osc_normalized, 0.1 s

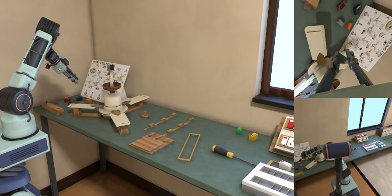R 577 386 232, 66 2 -75, 52 71 48, 22. Base. Camera -428 -1174 689, 69 65 -31, 68 -74 -3

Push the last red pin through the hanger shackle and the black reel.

[-0.039, 0.146, -0.072, 0.119, 0.103, -0.078, 0.68, 0.000, 0.000, 0.000]
